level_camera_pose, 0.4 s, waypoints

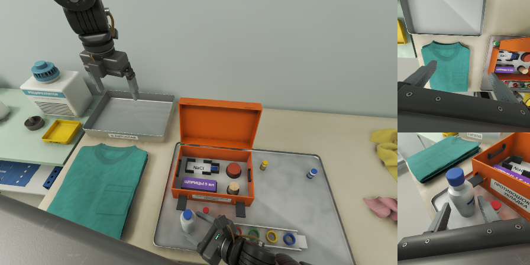R -16 627 162, -70 50 52, 59 -1 81, 59. L -242 366 466, 0 100 0, 95 0 -30, 110. Base. Camera 688, 0 77 64, 100 0 0
R496657290430550552559499581059 L440592366500600500595500470110 B500500500

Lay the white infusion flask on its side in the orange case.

R493659293431550552560500580050 L440592367
